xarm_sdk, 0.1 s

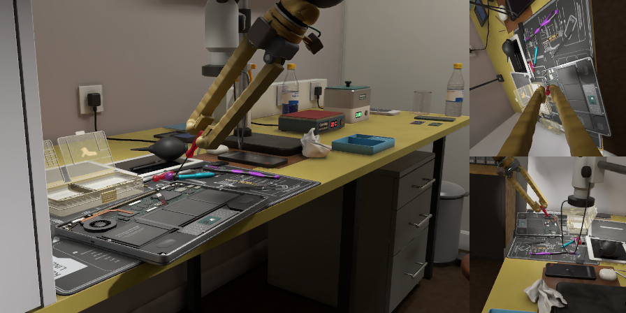R 785 -122 132, 63 5 -78, -77 21 -61, 12. Camera 305 569 274, 51 -84 -22, -86 -52 0
arm.set_servo_cartesian([785.3, -122.0, 132.1, -141.9, 9.9, -97.7])
arm.set_gripper_position(72)

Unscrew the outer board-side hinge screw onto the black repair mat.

arm.set_servo_cartesian([793.2, -121.2, 135.2, -145.5, 9.9, -108.8])
arm.set_gripper_position(0)
